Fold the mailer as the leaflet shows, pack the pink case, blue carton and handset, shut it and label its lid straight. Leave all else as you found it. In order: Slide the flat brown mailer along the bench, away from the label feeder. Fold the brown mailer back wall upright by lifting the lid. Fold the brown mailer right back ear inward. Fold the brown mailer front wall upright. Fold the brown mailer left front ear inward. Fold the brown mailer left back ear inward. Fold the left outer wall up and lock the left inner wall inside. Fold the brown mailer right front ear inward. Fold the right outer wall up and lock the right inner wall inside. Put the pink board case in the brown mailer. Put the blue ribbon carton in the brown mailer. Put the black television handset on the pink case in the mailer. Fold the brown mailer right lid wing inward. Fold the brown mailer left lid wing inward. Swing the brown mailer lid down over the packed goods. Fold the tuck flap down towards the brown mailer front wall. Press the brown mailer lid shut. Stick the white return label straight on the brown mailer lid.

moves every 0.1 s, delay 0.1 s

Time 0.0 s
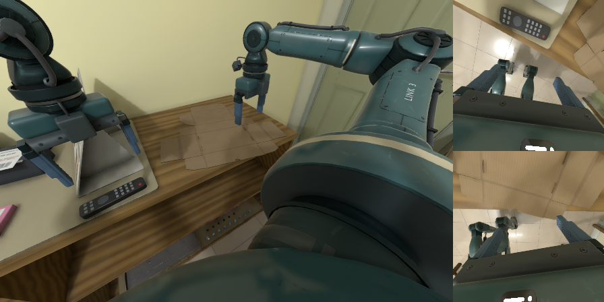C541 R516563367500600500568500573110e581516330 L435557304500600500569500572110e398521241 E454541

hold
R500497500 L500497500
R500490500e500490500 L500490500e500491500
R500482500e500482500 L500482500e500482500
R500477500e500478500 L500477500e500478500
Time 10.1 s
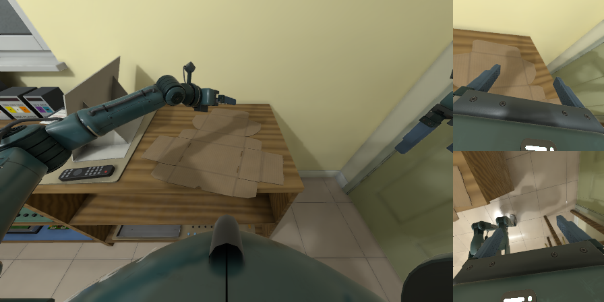C545 R610562311500600500600500501110e628515239 L490572386559551563581466452110e403553302 E500545

L469529480462481490500
L474523478466483491500
L479517478471486493500
L483512480475489494500
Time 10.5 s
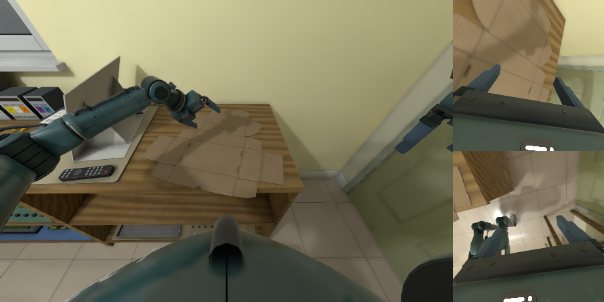C545 R610562311500600500600500501110e628515239 L476584377554573543580440503110e398555299 E500545

L487509483480491496500
L490507486484493497500
L494504489489495498500
L497502494495498499500
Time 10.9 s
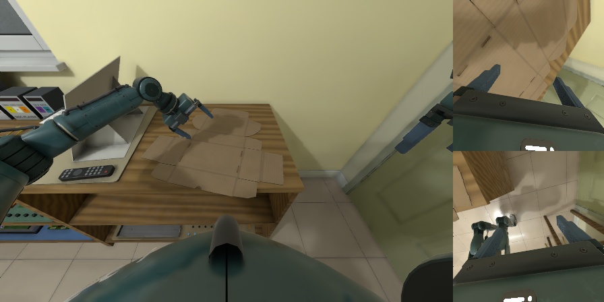C545 R610562311500600500600500501110e628515239 L471588369554580527573440532110e395555296 E500545

L499500498
L500500500500500500500
hold
L500500500
hold
R501501500500501500500
R502505501501504501500
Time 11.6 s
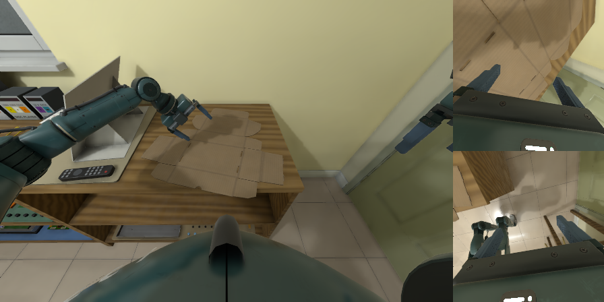C545 R610562311500600500600500500110e628515239 L471588368554580527573440533110e395555296 E500545

R504511503503508503500
R504517505504512504500
R503522508504516505500
R500528511504518506500e506529501
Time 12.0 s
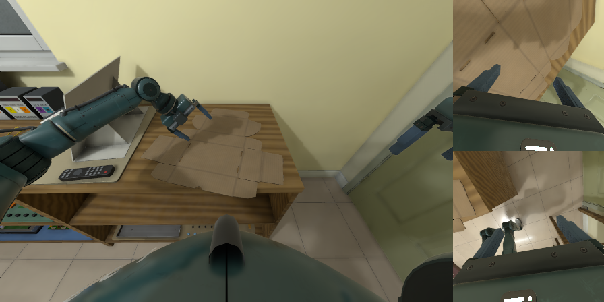C545 R612569314494600505598506483110e630523238 L470588368554580527573440533110e394556296 E500545

R496532515505519507500e506537504
R488535520505520509500e505541507
R478536526505520510500e501543514 Le500500501
R468536532505520510500e498543521
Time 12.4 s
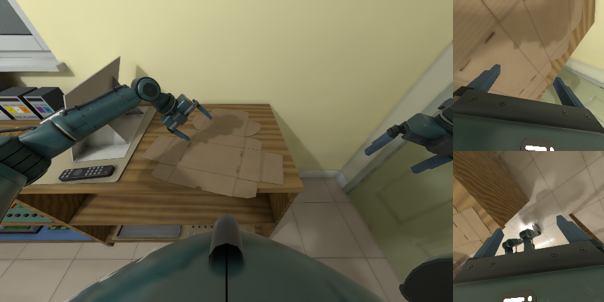C545 R607584322484598515587521455110e632541241 L470588369554580527573440533110e394556296 E500545

R456531537505518510500e494541527
R446527539505515511500e489538534
R437519541505513511500e485531540
R430511540505511510500e481524544
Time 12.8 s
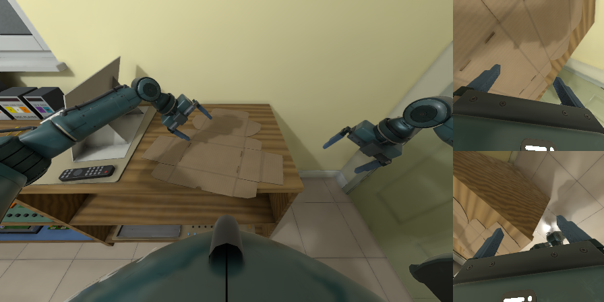C545 R587595337475593526571536440110e629554252 L470588369554580527573440533110e394556296 E500545

R425503537506508508500e478517546
R424496531507506507500e476509545
R426491525507504507500e476503541
R431488520506503506500e475498539
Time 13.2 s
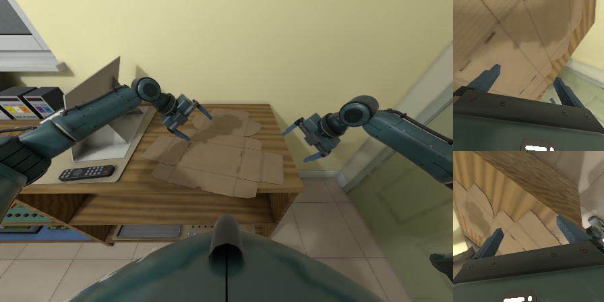C545 R554596352468587537559549436110e619562272 L471588368554580527573440533110e395556296 E500545

R439487514506502505500e476494534
R448487509505501504500e479492528
R458489505505500503500e482492522
R468492503504500502500e488492515
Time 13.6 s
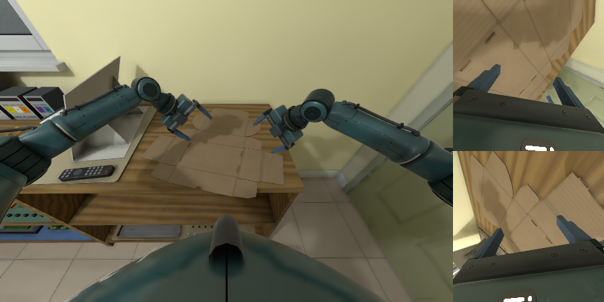C545 R527590358463581545554558439110e607559290 L471588368554580527573440533110e395555296 E500545

R480495501e491494510
R491497500501499501500e496498504
R498499500
R500500500
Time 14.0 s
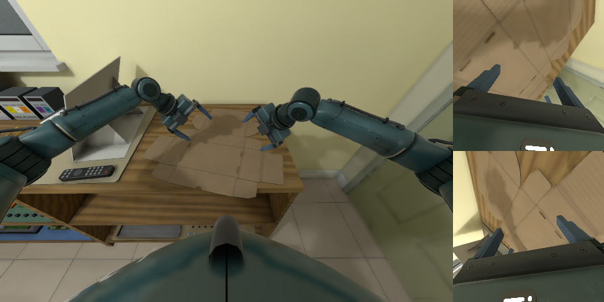C545 R521588358462580547553560441110e604558292 L471588368554580527573440533110e395555296 E500545

hold
hold
R497503502500501500460 L499502502500500500460
R494506503500501500460 L497506503500500499460
R491509504501501501460 L496509504500499499460
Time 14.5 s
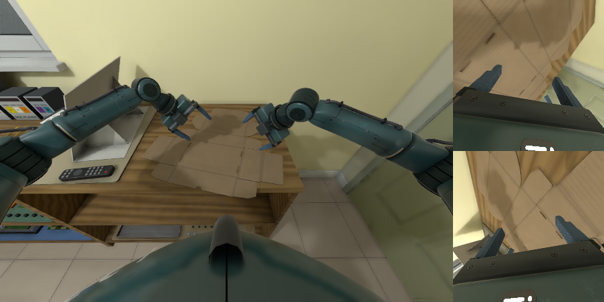C545 R520590359462580547553560440096e603558293 L470590369555579526572439533096e395556296 E500545

R490510505501501501460 L495510505500499499460
R489511506500501501460 L495510505500499499460
R489511506500501501460 L496511505500499499460
R489511506501502501460 L495511506500499499460
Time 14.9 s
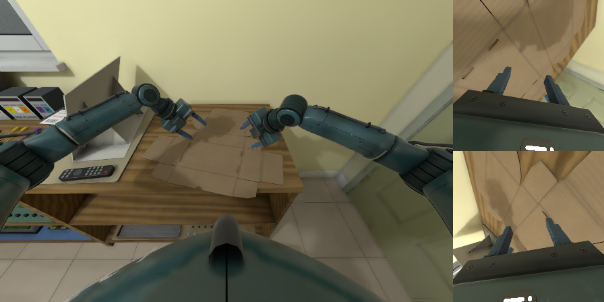C545 R515594361461579548551562440060e599561295 L468594371555579527571438534060e395559295 E500545

R489511506501502501460 L495510505500500499460
R489510506501501501460 L495511505500500499460
R489510506501501501460 L496511505501499499460
R489511506500501501467 L497511506501499499467
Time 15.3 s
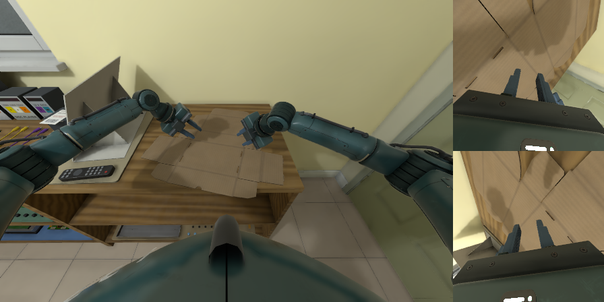C545 R510599364461577550548563440024e595565297 L466599374557578528570437534024e395561295 E500545

R490513506500502501500 L496512506
R491514506 L497514505500500499500
R492516507501501500500e491505503 L499516506500499499500
R493521508e492506502 L502520506
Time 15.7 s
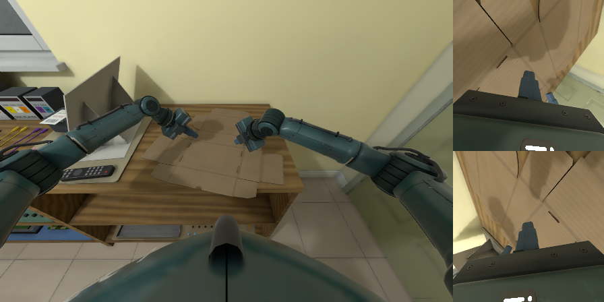C545 R506605367462577551546564439000e590568299 L465605376557577529568436535000e397564295 E500545

R497524508 L503524506
R499521504 L502520504
R500514501 L501515501
R500510500 L500510500
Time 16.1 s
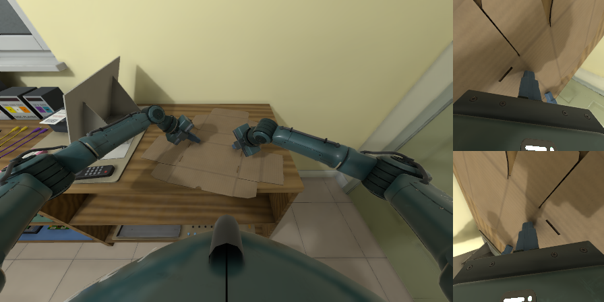C545 R505613369462577552546564439000e588571298 L465614378557577529568436535000e400568296 E500545

R500510500 L500508500
R500510500 L500509500
hold
hold
R502510493498497499500 L502508493
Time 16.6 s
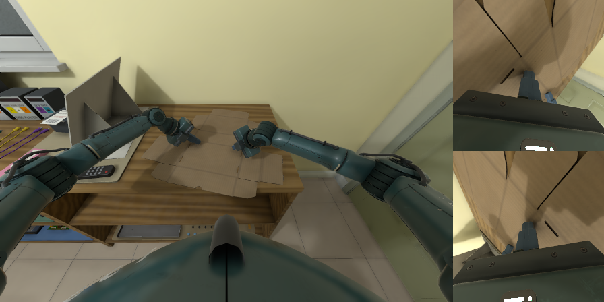C545 R505614370461576553546565440000e588572299 L465614379558576530568435534000e400568296 E500545

R505509485498493499500 L503509485
R508510476497489498500 L505509474e485499490
R510511470496487498500 L506510467497500502500e483499488
R511511468496486498500 L507510465e484500487
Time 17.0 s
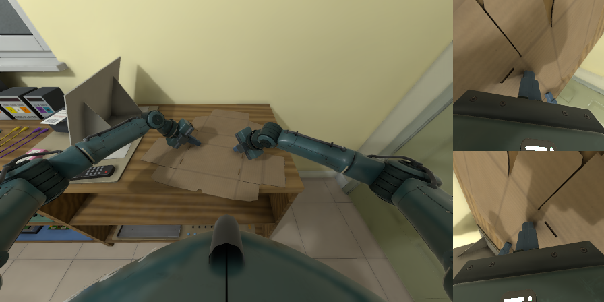C545 R506613365456575549551566445000e592571296 L466614374558576531567434534000e396568293 E500545

R511511467496486497500 L507510465497500502500
R510511471497488497500 L507510464497500502500
R508511477497490497500 L507510465497500502500
R505510486 L506510469
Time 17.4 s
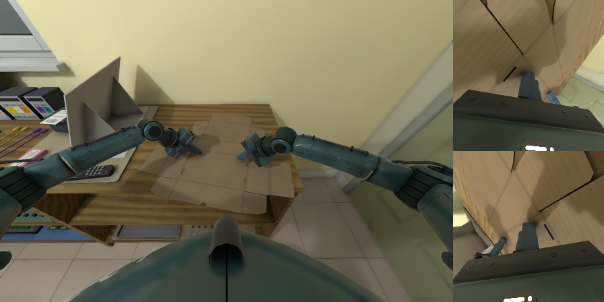C545 R510613353448576539562565456000e602569290 L469614359556576532568435535000e387567286 E500545

R502510492 L506510475497501502500
R501510496497499498500 L505510483
hold
hold
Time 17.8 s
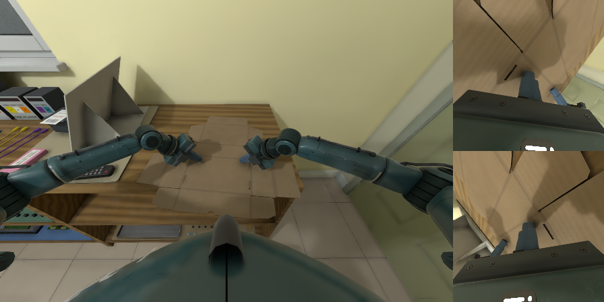C545 R511614350448577536565564458000e603568289 L470614352555577532568436536000e386567284 E500545

hold
R501509496498499499500 L505509490
R503509493498497499500 L507508484
R504509489497495499500 L508509477496501501500
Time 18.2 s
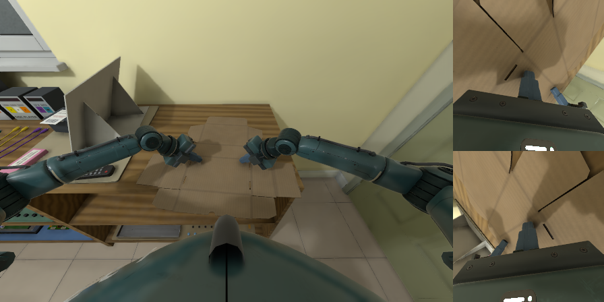C545 R511614350448577536565563458000e603568289 L470614351555577532569437536000e385567283 E500545

R505509487497494499500 L509509474
R505510487498494498500e505496497 L508509477497500501500
R504510489498495498500 L507509481
R503510492 L505509487
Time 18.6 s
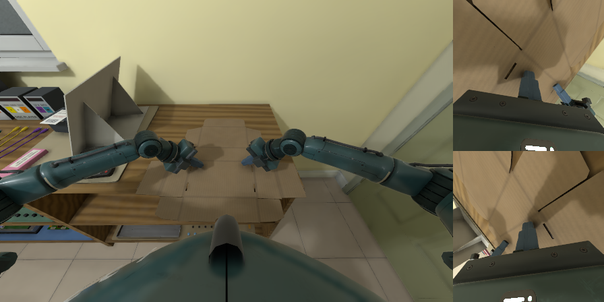C545 R513614347445577532568563464000e606567288 L473614344554578532569437537000e383567281 E500545

hold
hold
hold
R501493496 L503495494
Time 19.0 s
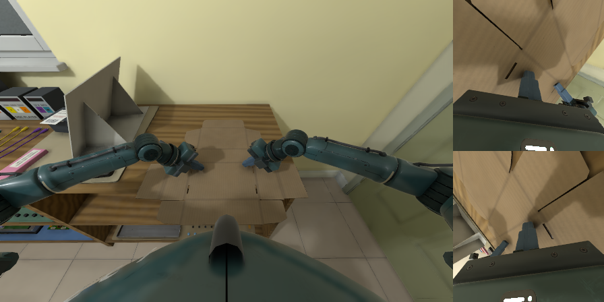C545 R514614345444577530569563465000e606566287 L473614341554578532569437537000e383567281 E500545

R502477497 L505483490
R511463505500498502500 L512480479499497499500
R524461509501495505500 L519488464500494499500e498500498
R538469515502492508500 L524496454501493499500
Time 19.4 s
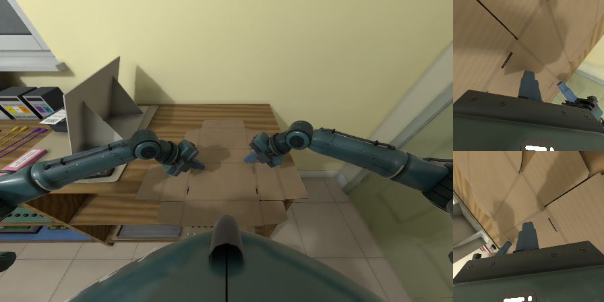C545 R516605345444578528570563465000e609562286 L476609336554579531568438539000e383566280 E500545

R548479520503490511500 L525500451501492499500
R553483522503490512500 L526501450500492499500
R552485521503490512500 L525502452500492499500
R544493522504490511500 L519507464501494499500
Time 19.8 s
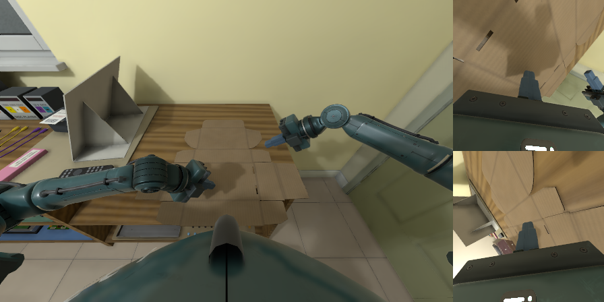C545 R536594353430567523563574477000e616559278 L487608315551578538562437546000e386573280 E500545

R533504524504490510500 L511512479501496499500
R517520527503491510500 L505515490e505510496
R504534529503492509500 L501516497
R498538527502493506500 L500515500
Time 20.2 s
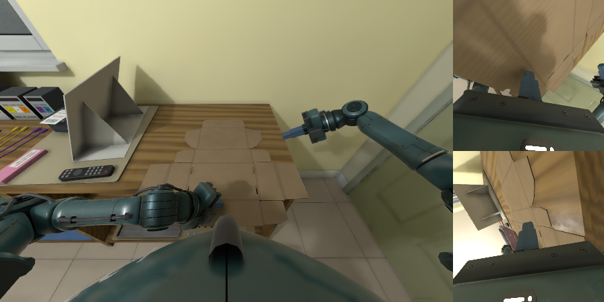C545 R551595364416553514552585489000e611565282 L493612304549577542558436550000e392582280 E500545

R496533522502495505500 L500514500
R496521513 L500512500
R498509505500499500500 L500509500
L499506500
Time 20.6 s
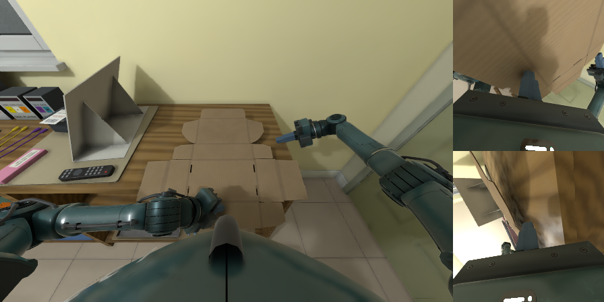C545 R549608373411545509545589495000e594570295 L493618303549577542558436549000e392584277 E500545

L499503500
hold
hold
R491501500
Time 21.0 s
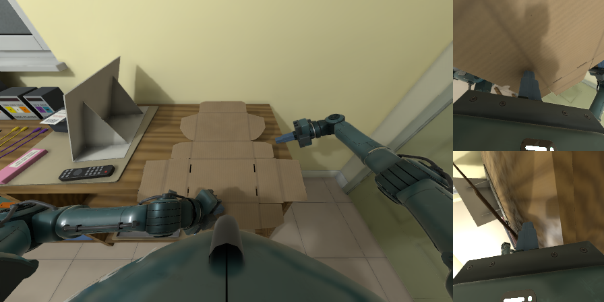C545 R549608374411545508545589495000e594570295 L493619303549577542558436549000e391584277 E500545

R481501500
R473500501
R469500501501500502500e496503501
R468501501501500505500
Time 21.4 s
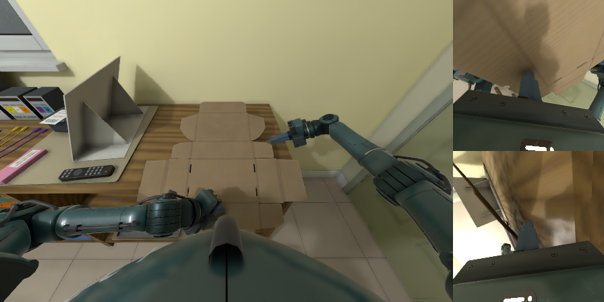C545 R542608374411546508545589495000e593571295 L493619303549577542559436549000e391584277 E500545

R470500500501500509500
R473499499501500510500
R477499499501501509500
R481498498501501508500
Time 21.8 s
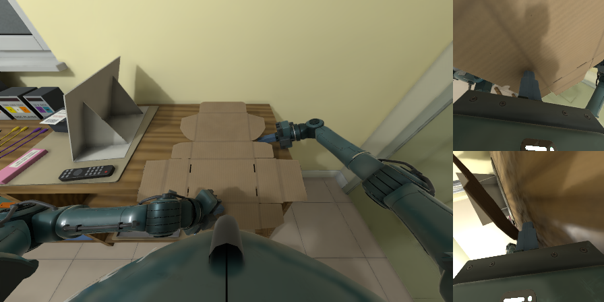C545 R529608374407535509535594497000e589575295 L493619303549577542559436549000e391584277 E500545

R487499497501500506500 L500499501
R494499499500500504500 L500492503
L501484506
R500500500500500500500 L502478510
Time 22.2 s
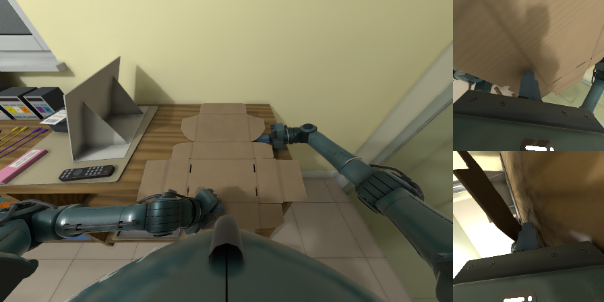C545 R523607373404526510526597497000e587579294 L493617304549577542559436550000e392583278 E500545

L503475513501498499500e504489515
L508477520504495497500
L514483528507491495500
L523492539510486493500
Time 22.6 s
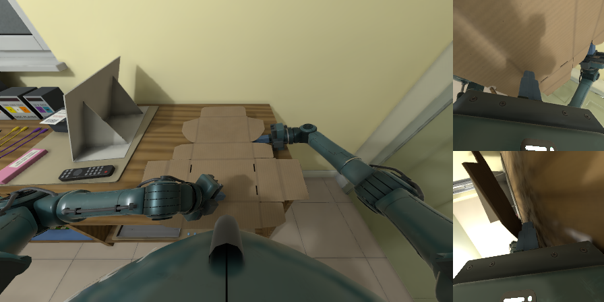C545 R523607373404526510526597498000e587579294 L494608310549575545556433550000e394580283 E500545

L528498545513482491500e537524507
L526503539513484491500e533522503
L519508528510488493500
L510512515
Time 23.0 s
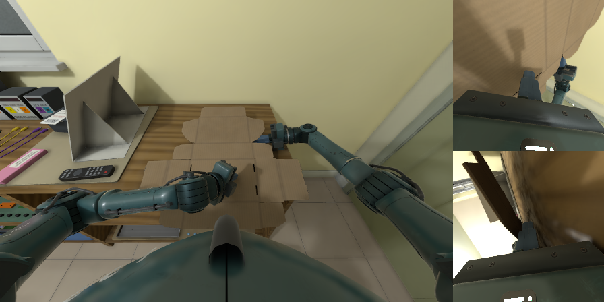C545 R523607373404526510526597498000e587579294 L505606328544559567535420548000e408589286 E500545

L503515505502498499500
L501517501
L500518499
L500518498
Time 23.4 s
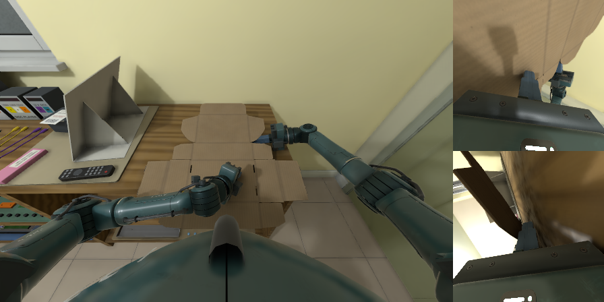C545 R523607373404526510526596498000e587579294 L508611332541554573530416545000e411593284 E500545

L500519498e499502497
R500500501 L500517497
hold
L500514497
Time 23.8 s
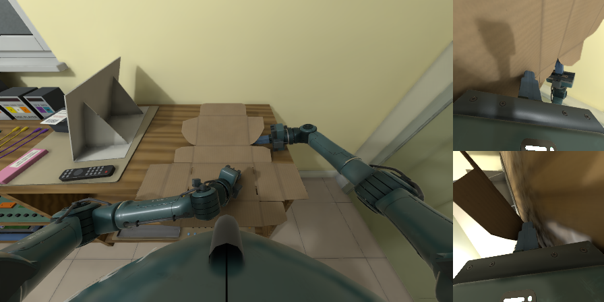C545 R523608373404527509527596498000e587579295 L508614333542552575529414543000e411594283 E500545

hold
hold
R500492498500498504500
R500484494500495507500
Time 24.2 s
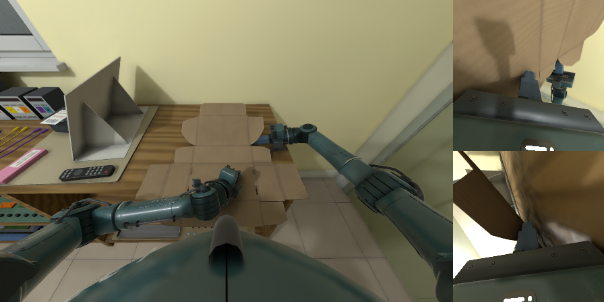C545 R523608373404527509527596498000e587579295 L508614333542552575529414543000e411594283 E500545

R499477488500491507500
R499474483500489506500
R499475478500487504500
R499478475500486501500
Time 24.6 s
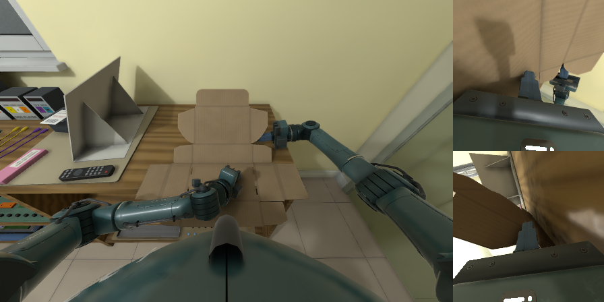C545 R523599368402519498519598501000e587578295 L508614333542552575529414543000e411594283 E500545

R499483472500489496500e518491495
R499488470501492492500
R500493469501496489500
R500498468502499487500
